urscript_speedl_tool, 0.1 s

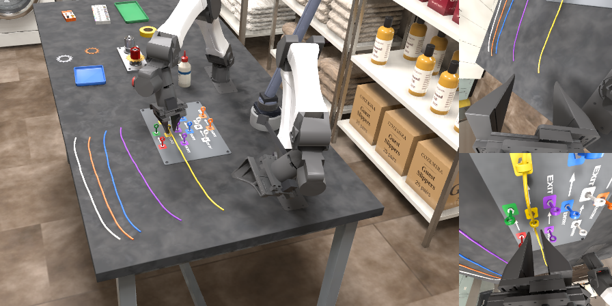R -120 900 1329, 23 95 -22, 90 -12 42, 20. L 91 827 1038, -65 75 12, 68 49 54, 75. Camera 940, 4 59 81, 100 -6 0

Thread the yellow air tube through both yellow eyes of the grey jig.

speedl(in_tool([-0.069, 0.000, 0.060, -0.02, -0.06, 0.06]), a=5) # right
rq_move(188) # right
speedl(in_tool([0.000, 0.000, 0.000, 0.00, 0.00, 0.00]), a=5) # left
rq_move(0) # left
